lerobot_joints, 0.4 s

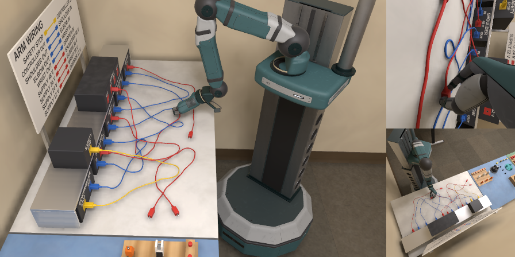R joints 56 64 132 -72 -60, 286 -380 812, -16 -71 -68, 98 -22 0, 4, tips 15 33 124, 16 60 124, 7 44 68. Torso joints 717. Base. Camera 1208 478 1814, -58 -48 -66, -65 76 1
{"j1.pos": 56.4, "j2.pos": 63.7, "j3.pos": 131.7, "j4.pos": -72.3, "j5.pos": -60.4, "grip.pos": 4, "thumb_x.pos": 14.8, "thumb_y.pos": 32.9, "thumb_z.pos": 123.5, "index_x.pos": 15.6, "index_y.pos": 60.1, "index_z.pos": 124.5, "middle_x.pos": 6.8, "middle_y.pos": 44.0, "middle_z.pos": 68.0, "t1.pos": 717.2, "forward.pos": 0.0, "left.pos": 0.0, "turn_left.pos": 0.0}

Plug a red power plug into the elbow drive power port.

{"j1.pos": 58.9, "j2.pos": 58.6, "j3.pos": 134.3, "j4.pos": -69.4, "j5.pos": -60.1, "grip.pos": 0, "thumb_x.pos": 18.9, "thumb_y.pos": 52.9, "thumb_z.pos": 116.3, "index_x.pos": 19.4, "index_y.pos": 39.5, "index_z.pos": 116.6, "middle_x.pos": 6.8, "middle_y.pos": 44.1, "middle_z.pos": 63.7, "t1.pos": 717.1, "forward.pos": 0.0, "left.pos": 0.0, "turn_left.pos": 0.0}
